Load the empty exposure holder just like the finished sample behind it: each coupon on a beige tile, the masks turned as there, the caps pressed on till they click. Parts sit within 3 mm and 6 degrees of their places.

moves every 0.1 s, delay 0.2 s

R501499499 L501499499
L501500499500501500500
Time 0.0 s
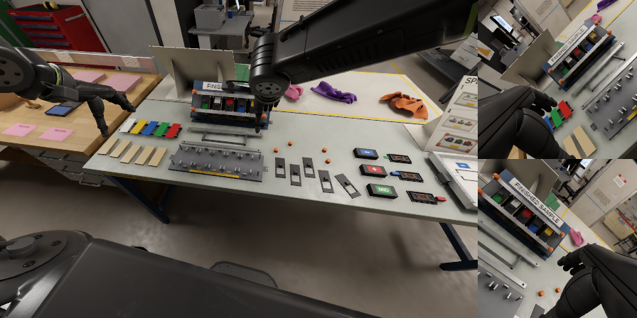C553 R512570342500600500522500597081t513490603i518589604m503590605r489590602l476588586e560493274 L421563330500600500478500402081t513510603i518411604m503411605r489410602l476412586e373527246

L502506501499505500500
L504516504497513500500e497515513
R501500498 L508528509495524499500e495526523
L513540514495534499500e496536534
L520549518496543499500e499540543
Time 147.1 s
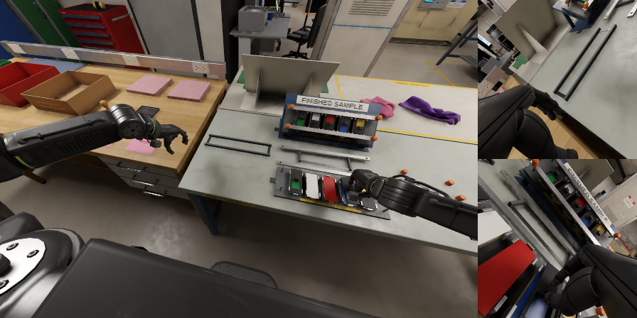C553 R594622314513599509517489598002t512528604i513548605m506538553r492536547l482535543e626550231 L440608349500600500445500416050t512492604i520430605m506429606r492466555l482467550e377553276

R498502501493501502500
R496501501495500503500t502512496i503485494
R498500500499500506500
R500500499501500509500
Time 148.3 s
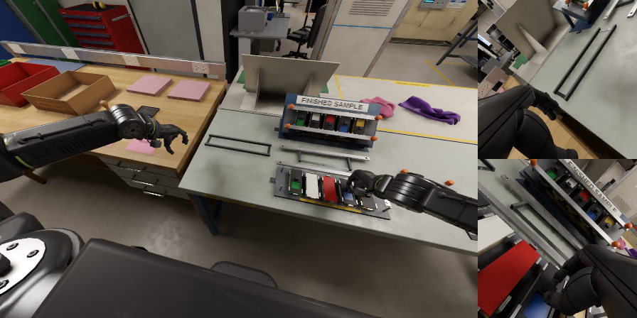C553 R594624314499600503519497598002t514528604i515548606m506538553r492536547l482535543e626550230 L440608349500600500445500416050t512492604i520430605m506429606r492466555l482467550e377553276

Rt500507498i500493497
Rt499500500i500499500
Rt500499500i500501500
Rt500498500i500502500
Rt500498500i500502500
Rt500498500i500503500
Rt500494500i500509500m500499503r500499503l500499503
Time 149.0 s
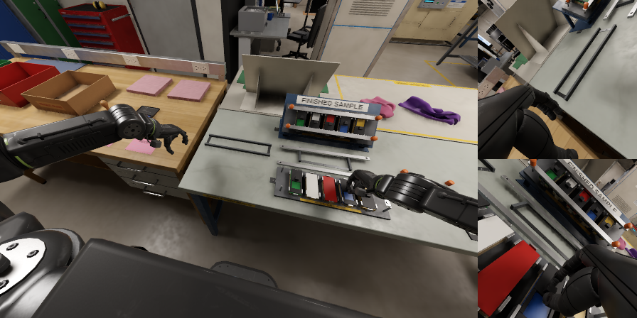C553 R594624314499600503519497598005t514526604i515550606m506538553r492536547l482535543e626550230 L440608349500600500445500416050t512492604i520430605m506429606r492466555l482467550e377553276

R500498499t499496500i498510499m500499506
R501490499500501500500i498509499m500499506r500498506l500498505
R505482499500503500500t499499500i498502500m500500505r500500503l500500503
R519479497500511500500m500500504r500501503l500500503
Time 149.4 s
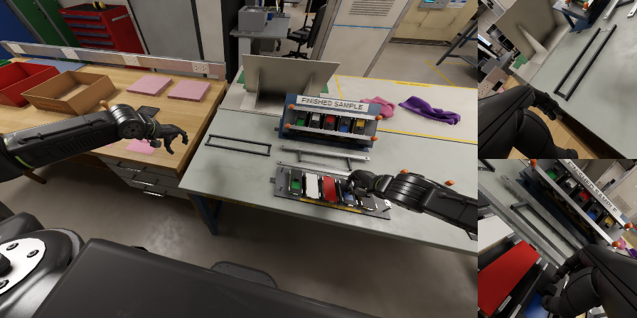C553 R594623314499600503519497598013t513521604i514558605m506537557r492535549l482534545e626550230 L440608349500600500445500416050t512492604i520430605m506429606r492466555l482467550e377553276

R535480495500520500500i500498500r500500502
R552485493499530500500i500498500r500500502
R562490493499536500500
R568494492499539499500r500499501l501500501
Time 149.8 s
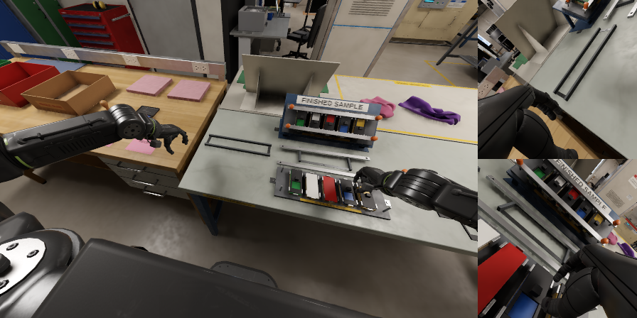C553 R601617314499600503531497595014t513521604i513559605m506536562r492535553l481534549e626549225 L440608349500600500445500416050t512492604i520430605m506429606r492466555l482467550e377553276

R571496492499541499500
R572498491499541499500
R572499491499542500500r500499501l500499501
R571499491499542500500r500500501
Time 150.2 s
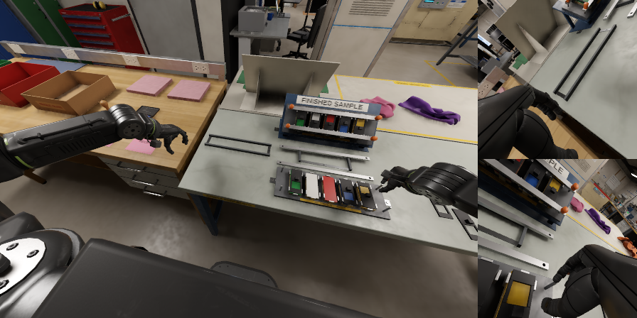C553 R622615312500600502567499574014t513521604i513558605m506536562r492534555l482534549e626549223 L440608349500600500445500416050t512492604i520430605m506429606r492466555l482467550e377553276

R571499492499542500500e499496521
R571500492499542499500e499497526
R571502492499541499500e497498532
R569505492499540499500e495500536
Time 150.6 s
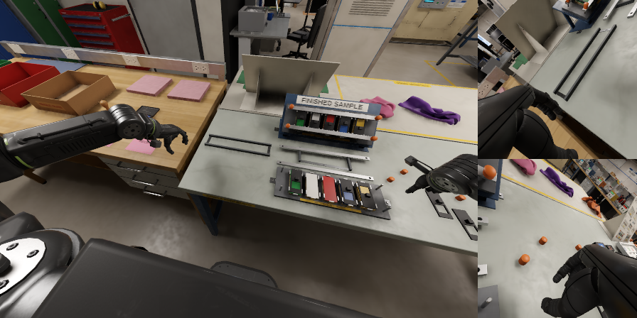C553 R642616309499600501591500542014t513521604i513558605m506536562r492534556l482533550e626549226 L440608349500600500445500416050t512492604i520430605m506429606r492466555l482467550e376553276

R563507492500537499500e493503541
R550511494500529499500
R535513495500521499500
R520510497
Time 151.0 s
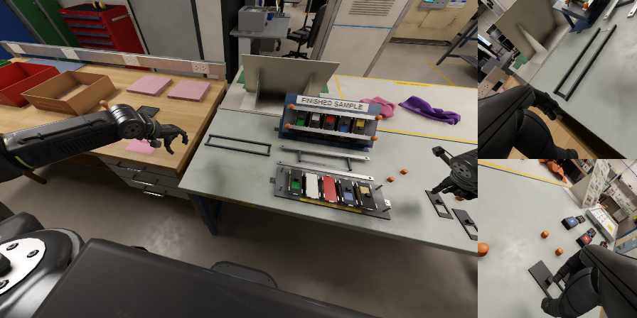C553 R666617307499600500600501495014t513521604i513558605m506536562r492534556l482533550e624549239 L440608349500600500445500416050t512492604i520430605m506429606r492466555l482467550e376553276

R509506498
hold
R500500499500501499500
hold
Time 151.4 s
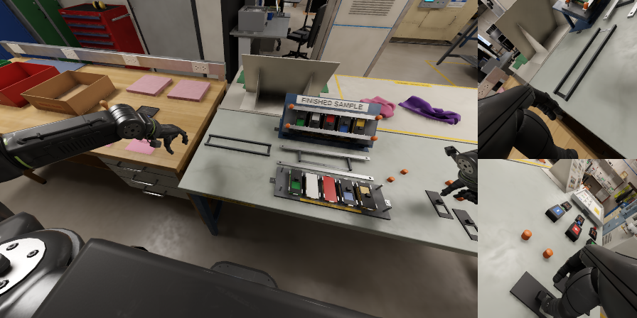C553 R673620306499600500598501482014t513521604i513558605m506536562r492534556l482533550e623550243 L440608349500600500445500416050t512492604i520430605m506429606r492466555l482467550e376553276

hold
R500506497500501499500
R500513495
R500519495
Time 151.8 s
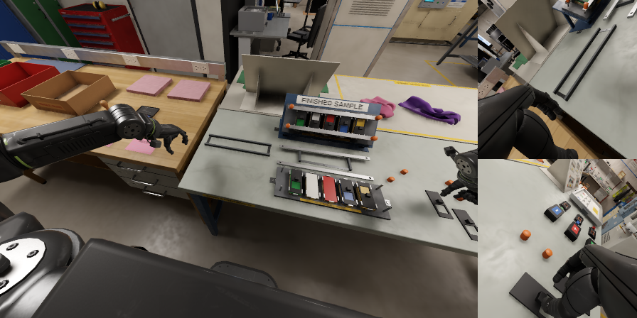C553 R673621306500600500598500481014t513521604i513558605m506536562r492534556l482533550e623550244 L440608349500600500445500416050t512492604i520430605m506429606r492466555l482467550e376553276

R499521497500501500500
R499518498
R499514499
hold
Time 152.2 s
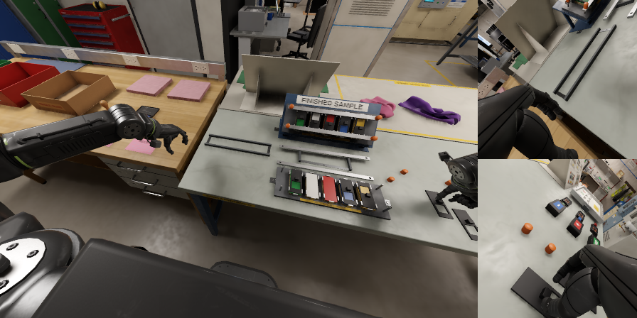C553 R673627305500600500598500480014t513521604i513558605m506536562r492534556l482533550e622553245 L440608349500600500445500416050t512492604i520430605m506429606r492466555l482467550e376553276

hold
hold
hold
hold
